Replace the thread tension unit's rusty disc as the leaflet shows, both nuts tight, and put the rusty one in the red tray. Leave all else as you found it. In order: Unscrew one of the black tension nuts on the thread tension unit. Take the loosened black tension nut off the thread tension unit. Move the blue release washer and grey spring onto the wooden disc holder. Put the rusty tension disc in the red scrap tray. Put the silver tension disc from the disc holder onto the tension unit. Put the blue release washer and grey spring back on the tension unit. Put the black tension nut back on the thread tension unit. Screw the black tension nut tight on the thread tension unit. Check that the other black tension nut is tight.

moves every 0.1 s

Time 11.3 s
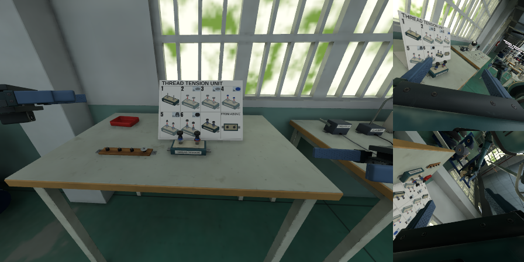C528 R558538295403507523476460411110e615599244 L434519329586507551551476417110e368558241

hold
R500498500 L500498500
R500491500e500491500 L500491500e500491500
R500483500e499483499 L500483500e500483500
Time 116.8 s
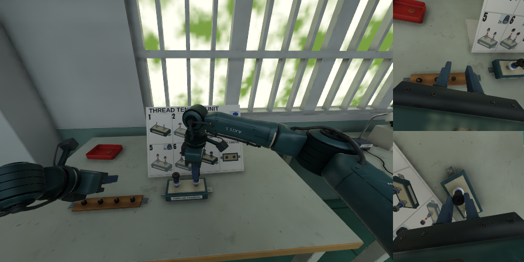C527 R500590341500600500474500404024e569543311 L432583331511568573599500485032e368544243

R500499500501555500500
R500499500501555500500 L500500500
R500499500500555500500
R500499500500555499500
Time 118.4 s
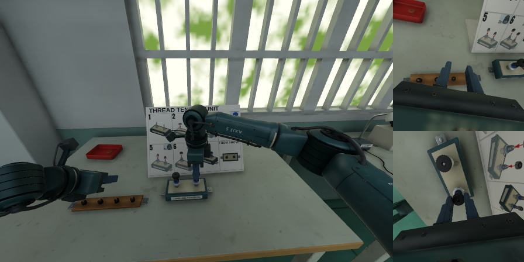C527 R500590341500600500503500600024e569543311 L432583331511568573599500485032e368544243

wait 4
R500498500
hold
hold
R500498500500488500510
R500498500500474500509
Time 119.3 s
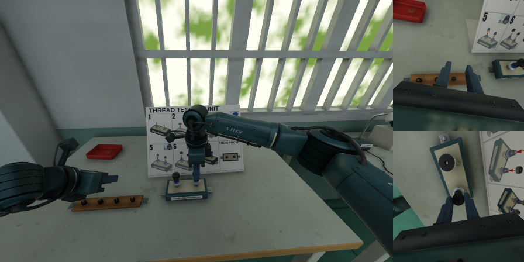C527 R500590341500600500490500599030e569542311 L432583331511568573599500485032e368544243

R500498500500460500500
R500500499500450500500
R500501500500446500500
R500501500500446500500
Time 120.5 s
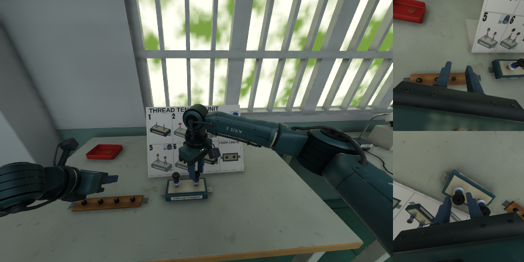C527 R500590341500600500442500418033e569542311 L432583331511568573599500485032e368544243

R500500500500446500500
R500500500499446500500
R500500500499445500500
R499500500500445500500
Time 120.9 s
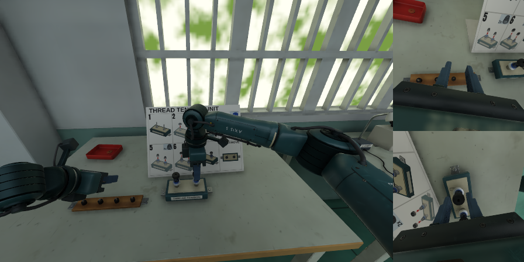C527 R500590341500600500522500402033e569542311 L432583331511568573599500485032e368544243

R500500500500445500500
R500500500500445500500
R500500500500446500500
R500500500500445500500
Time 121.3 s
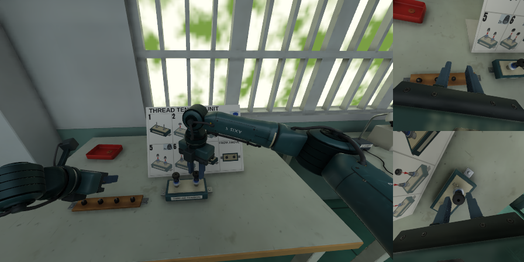C527 R500590341500600500587500451033e569542311 L432583331511568573599500485032e368544243

R500500500500445500500
R500500500499446500500
R500500500499446500500
R500500500500449500500
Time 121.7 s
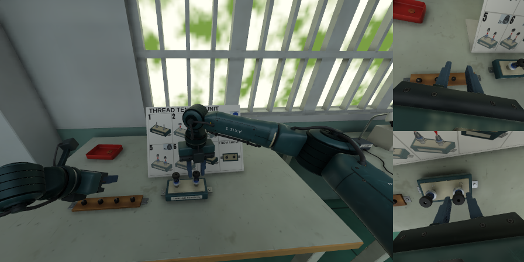C527 R500590341500600500595500530033e569543311 L432583331511568573599500485032e368544243

R500500500500468500500
R500500500500489500500
R500500500500498500500
hold
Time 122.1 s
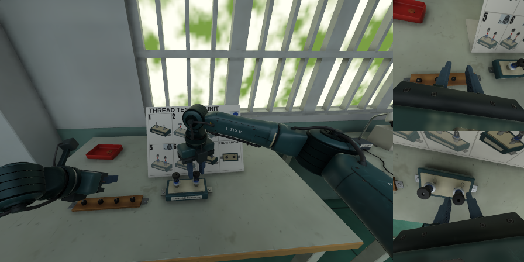C527 R500590341500600500588500548033e569543311 L432583331511568573599500485032e368544243

hold
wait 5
R500501500500512500482
R500501500500527500500
R500500500500540500500
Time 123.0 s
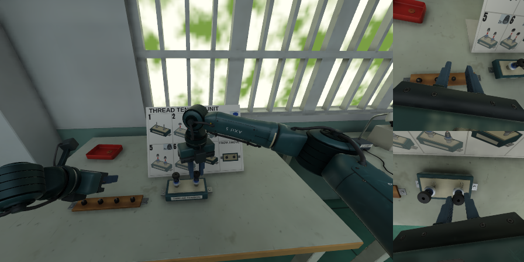C527 R500590341500600500595500530024e569543311 L432583331511568573599500485032e368544243

R500500500500549500500
R500500500500554500500
R500500500500555500500
R500500500500555500500
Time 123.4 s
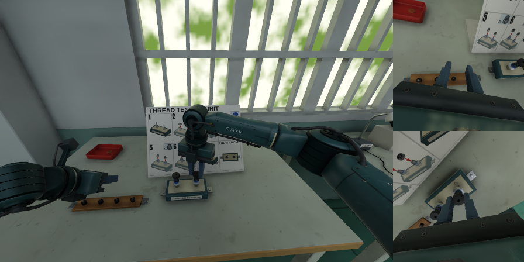C527 R500590341500600500588500453024e569543311 L432583331511568573599500485032e368544243

R500500500500554499500
R500500500500555499500
R500500500501555499500
R500500500501555500490
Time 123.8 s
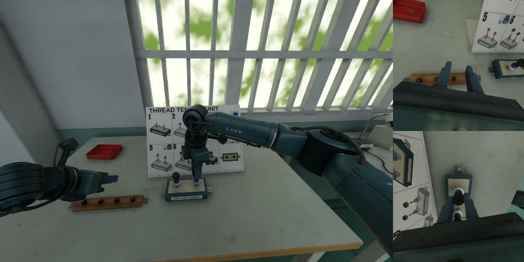C527 R500590341500600500524500403023e569543311 L432583331511568573599500485032e368544243

R500500500500555500500
R500500500500555500500
R500500500500554500500
R500500500501555500500
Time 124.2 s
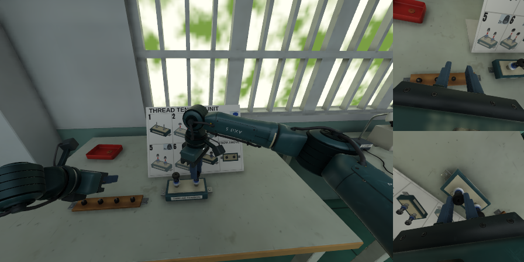C527 R500590341500600500445500417023e569543311 L432583331511568573599500485032e368544243

R500500500501555500500
R500500500500555500500
R500500500500555499500
R500500500500554499500
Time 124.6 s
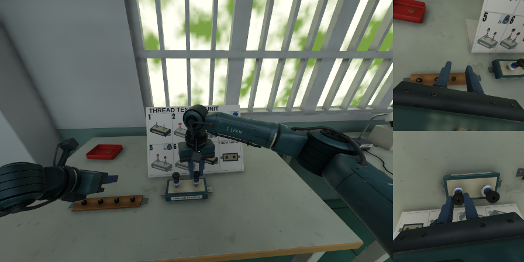C527 R500590341500600500401500485023e569543311 L432583331511568573599500485032e368544243

R500500500500555499500
R500500500500555499500
R500500500500555499500
R500500500500555499500
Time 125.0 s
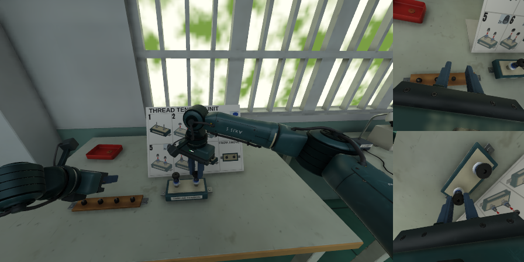C527 R500590341499600500423500564023e569543311 L432583331511568573599500485032e368544243

R500500500500554499500
R500500500500554499500
R500500500500551499500
R500500500500532499500
